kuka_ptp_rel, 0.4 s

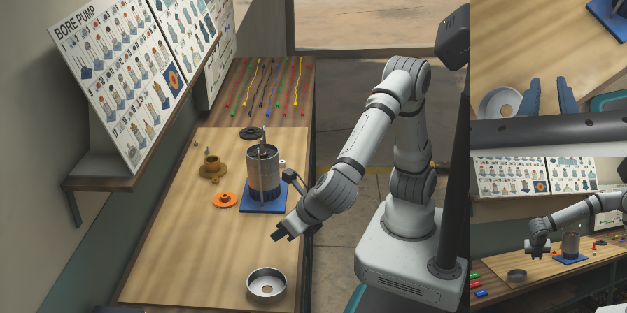R joints -84 15 98 -42 74 -73, 255 472 107, 64 -10 -76, -15 -99 0, 22. Torso joints 280. Base. Camera -178 1280 871, 48 -71 -51, -86 -51 -9

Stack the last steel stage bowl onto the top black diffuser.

PTP_REL {A1 -0.96, A2 7.11, A3 -4.47, A4 -0.32, A5 -1.38, A6 2.53}
